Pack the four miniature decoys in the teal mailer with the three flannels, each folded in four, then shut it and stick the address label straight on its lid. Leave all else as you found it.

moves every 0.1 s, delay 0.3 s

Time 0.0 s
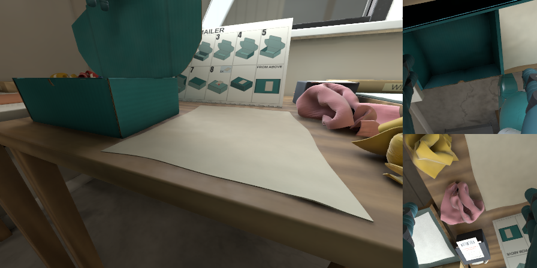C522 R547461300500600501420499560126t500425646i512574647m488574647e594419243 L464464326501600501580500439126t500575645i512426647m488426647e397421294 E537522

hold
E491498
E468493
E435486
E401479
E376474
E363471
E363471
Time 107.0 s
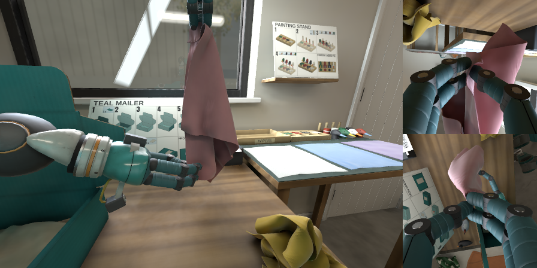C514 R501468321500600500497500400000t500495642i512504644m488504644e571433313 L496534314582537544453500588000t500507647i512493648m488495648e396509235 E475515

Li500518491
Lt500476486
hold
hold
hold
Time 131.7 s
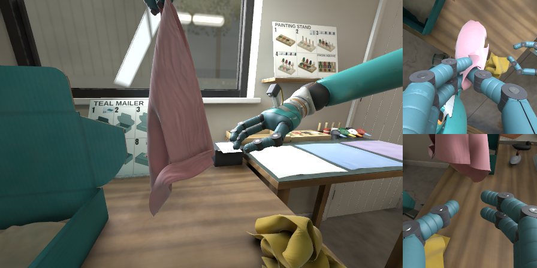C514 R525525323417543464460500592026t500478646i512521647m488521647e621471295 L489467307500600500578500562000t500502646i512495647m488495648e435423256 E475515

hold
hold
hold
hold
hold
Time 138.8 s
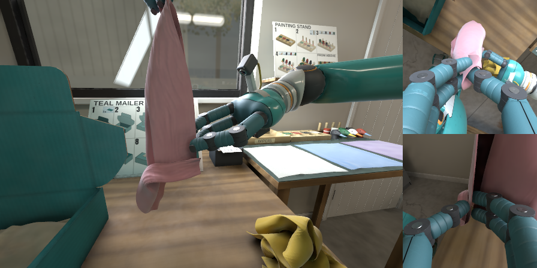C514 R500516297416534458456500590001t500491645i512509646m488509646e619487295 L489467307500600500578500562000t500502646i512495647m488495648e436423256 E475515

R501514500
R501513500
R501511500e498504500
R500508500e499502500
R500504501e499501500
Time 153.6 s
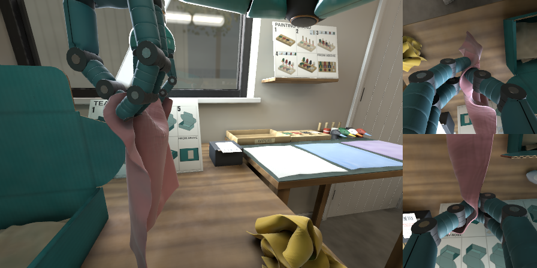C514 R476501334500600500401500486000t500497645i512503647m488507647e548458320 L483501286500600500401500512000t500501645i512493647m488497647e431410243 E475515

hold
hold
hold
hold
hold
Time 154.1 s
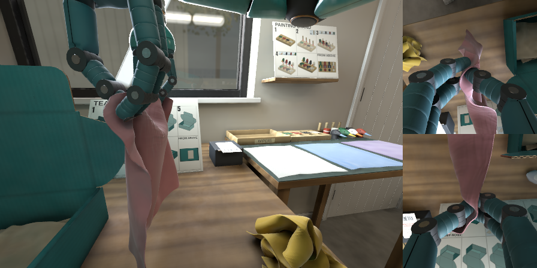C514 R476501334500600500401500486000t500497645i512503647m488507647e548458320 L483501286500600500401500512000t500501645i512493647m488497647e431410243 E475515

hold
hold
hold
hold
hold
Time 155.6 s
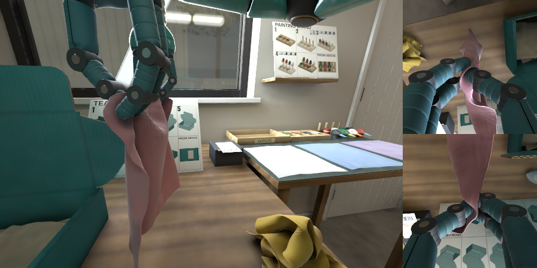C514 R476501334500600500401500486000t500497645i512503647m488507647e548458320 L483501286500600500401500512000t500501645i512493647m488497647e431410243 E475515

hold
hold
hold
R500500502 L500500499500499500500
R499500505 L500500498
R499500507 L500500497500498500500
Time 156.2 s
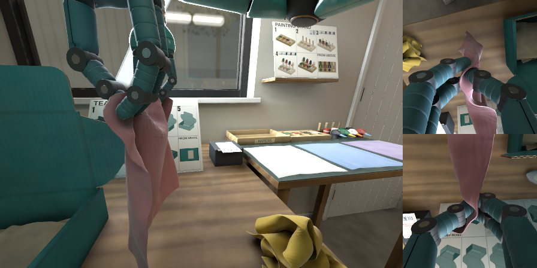C514 R476501334500600500401500486000t500497645i512503647m488507647e548458320 L483501286500600500401500512000t500501645i512493647m488497647e431410243 E475515

R499500508 L501500497500498500500
R499500508 L501500497500498500500
R499500508 L501500497500498500500
R499500506 L500500498500498500500
R499500504 Lm500517491
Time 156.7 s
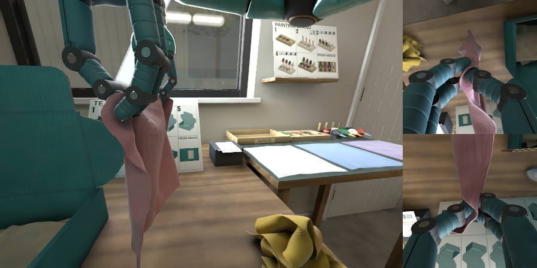C514 R476501336500600500401500486000t500497645i512503647m488507647e547458320 L483501285500600500400500509000t500501645i512493647m488497647e431409243 E475515

L500500499
R500500501
hold
hold
hold
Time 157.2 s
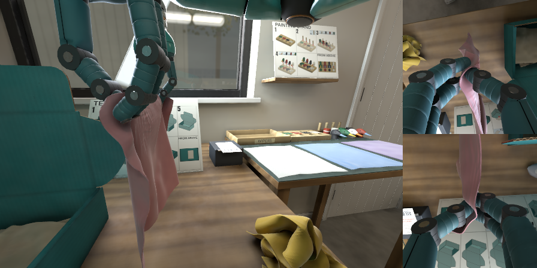C514 R475501339500600500401500486000t500497645i512503647m488507647e546458320 L483501284500600500400500507000t500501645i512493647m488497647e431408242 E475515

E505511
E519535
E536563
E546582
E545579
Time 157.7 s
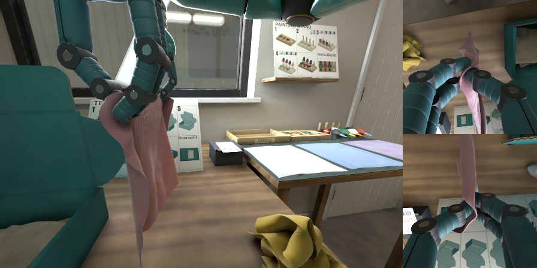C515 R475501339500600500401500486000t500497645i512503647m488507647e546458320 L484501284500600500400500507000t500501645i512493647m488497647e431408242 E475515

E531555
hold
hold
hold
hold
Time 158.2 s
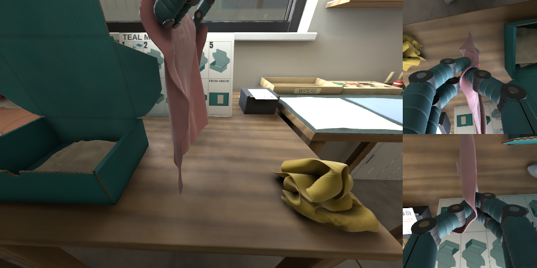C534 R497493342500600500400500504000t500497645i512503647m488507647e562450310 L494493285500600500403500525000t500501645i512493647m488497647e435401255 E487536

hold
hold
R495501501 L496501500
R490503503 L491503500
R485505504 L485505500
R482507506 L482507500
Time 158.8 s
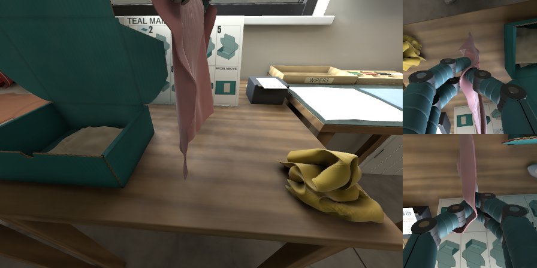C538 R500496343500600500400500508000t500497645i512503647m488507647e564453308 L495496286500600500404500529000t500501645i512493647m488497647e435403258 E488538

R480508506 L482508499
R482509506 L483509499
R488513505 L488513498
R495517505 L496517498
R504519503 L504520497
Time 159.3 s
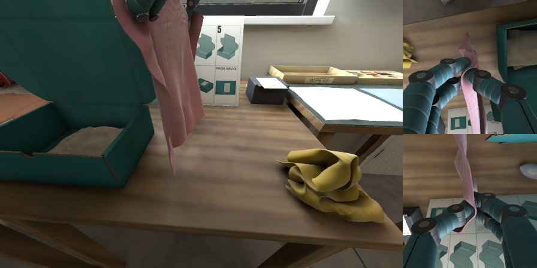C538 R491499345500600500400500508000t500497645i512503647m488507647e555454308 L487499287500600500404500529000t500501645i512493647m488497647e429404257 E488538

R511518502 L510519497
R515516502 L513517496
R517515501 L515516496
R518514501 L516515496
R519514501 L517514496
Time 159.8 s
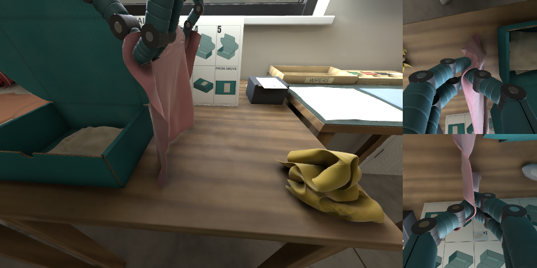C538 R491508345500600500400500508000t500497645i512503647m488507647e554459308 L488508287500600500404500529000t500501645i512493647m488497647e430407260 E488538

R519513501e520504499 L518514496
R519513501e519503499 L518514496
R519513501 L517514496
R520514501 L517514496
R519512501 L518513496
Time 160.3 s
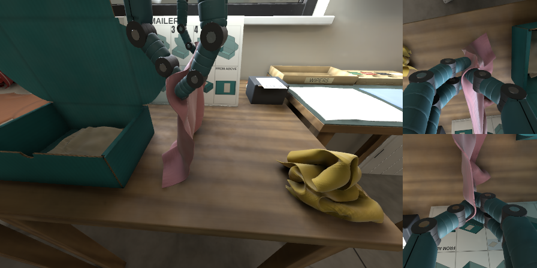C538 R499516345500600500400500508000t500497645i512503647m488507647e563463309 L496516286500600500404500529000t500501645i512493647m488497647e440410265 E488538

R519512501 L518513496
R519512501 L518513496
R519512501 L518514496500500500500
R520512501 L517514496
R520512500 L517513496
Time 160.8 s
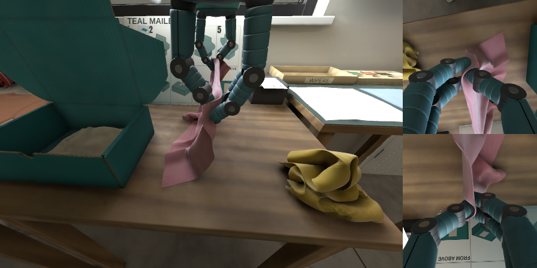C538 R509523344500600500400500508000t500497645i512503647m488507647e573466308 L505523285500600500404500529000t500501645i512493647m488497647e450415268 E488538

R519512500 L518513496
R519512500500500501500 L518514496
R519512501 L518514496
R519512501 L518513496
R517511500 L516512496500500500500
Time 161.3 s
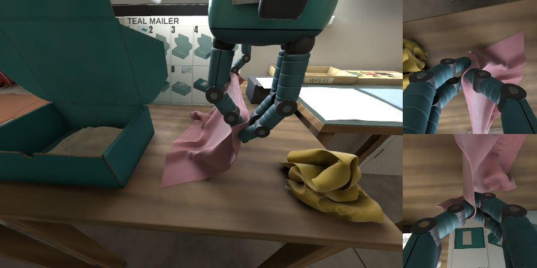C538 R518530343500600500400500508000t500497645i512503647m488507647e582469306 L514529285500600500404500529000t500501645i512493647m488497647e460420270 E488538

R515509501 L514511496
R512507501 L511508496
R508505501 L507506496
R501504502501500499500 L500505497499500499500
R493504502500500498500 L492505498499500498500
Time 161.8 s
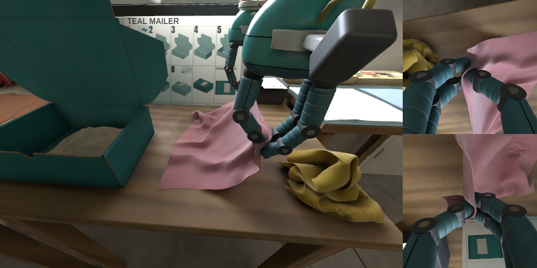C538 R527536343500600500400500508000t500497645i512503647m488507647e589472303 L522536284500600500404500529000t500501645i512493647m488497647e468426271 E488538

R485504503500500497500 L485506498499500496500
R482505504500500497500e478499508 L481507499498500494500
R481506504501500496500 L480508499497500494500
R481506504501500496500 L480508499498500495500
R481507504501500496500 L480510498498500494500
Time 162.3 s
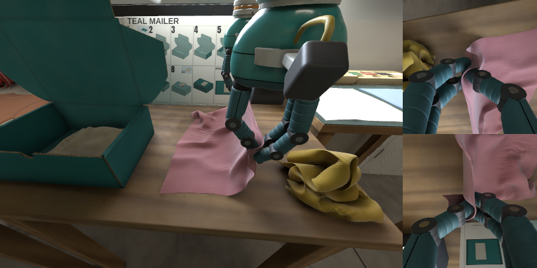C538 R521537343503600499400503508000t500497645i512503647m488507647e583473304 L516537285504600499404504529000t500501645i512493647m488497647e463426273 E488538

R482509503500500496500 L481511498498501494500
R483512503500500496500 L481513498497500494500
R484512504501500496500 L482514499498500494500
R484513504501500496500 L483515498498500494500
R485513504500500496500 L484516498497501494500
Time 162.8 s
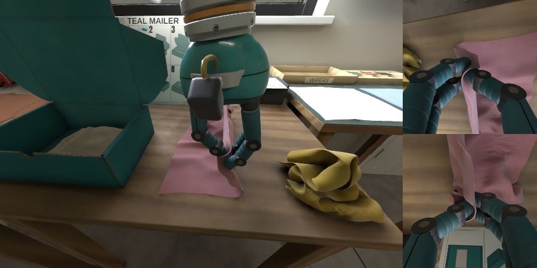C538 R511542344510600498401510508000t500497645i512503647m488507647e570474308 L506542286515599496406516529000t500501645i512493647m488497647e450427277 E488538

R487513504500500496500 L486515498497500494500
R489512504501500497500 L487513498498500495500
R492509503501500498500 L490510497499500496500
R495505503 L493507497499500497500
R498502503501500499500 L496504497
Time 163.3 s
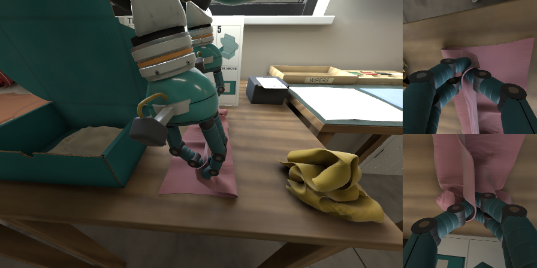C538 R506550344517599498402517508000t500497645i512503647m488507647e560479308 L501550286526596492408527527000t500501645i512493647m488497647e440435279 E488538

L499502497
hold
hold
R499501501500500501500
R497502499500500502500
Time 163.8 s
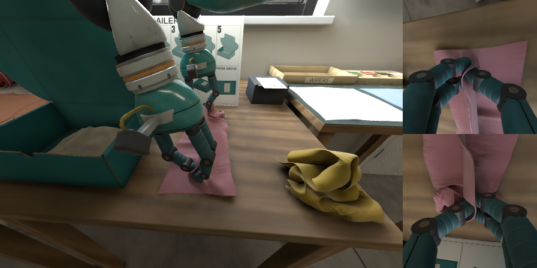C538 R503552344519598498402519508000t500497645i512503647m488507647e555481307 L499552286530595492409531527000t500502645i512493647m488497647e435439279 E488538

R495504497501500502500
R495505496501500503500
R495504496
R497502498500500502500
R498501499
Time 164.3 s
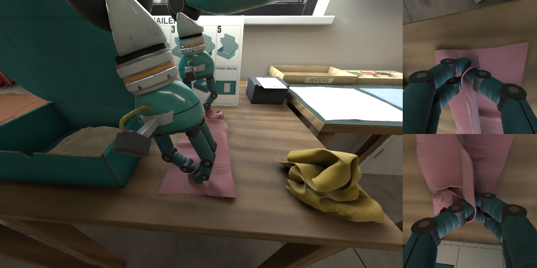C538 R501554343516599499402516508000t500497645i512503647m488507647e555481307 L499552285530595492409531527000t500502645i512493647m488497647e435439279 E488538

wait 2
Ri500483490
Rt500513492i500490493m500487493
Rt500498498i500503497m500499497
Rt500487500i500512499m500507499
Rt500485501i500513500m500509500
Rt500485502i500511501m500509501
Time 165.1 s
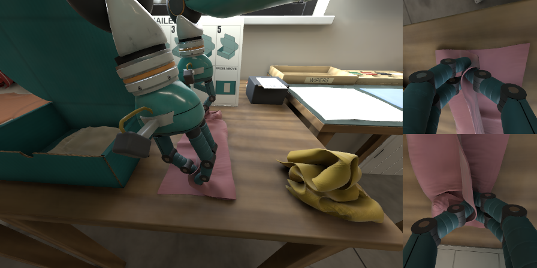C538 R500555342514599499401514508000t500497645i512503647m488507647e556482307 L499552285530595492409531527000t500501645i512493647m488497647e435439279 E488538

Rt500494501i500505501m500505501
Ri500501500m500501500
Rt500501500i500499500
Rt500501500
hold
